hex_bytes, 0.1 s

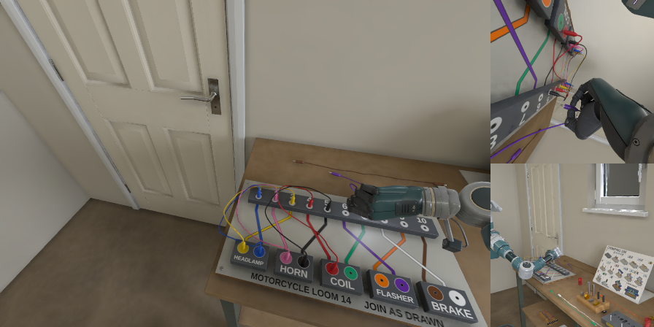R 271 433 334, -39 46 80, -90 0 -44, 0, tips 18 35 106, 19 54 108, 6 45 63, -10 43 56, -22 42 51. Base. Camera 1391, 0 69 72, 100 0 0

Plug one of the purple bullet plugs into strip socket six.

829800818800800800FE7800800800800800800800800800800800800800800800800800800
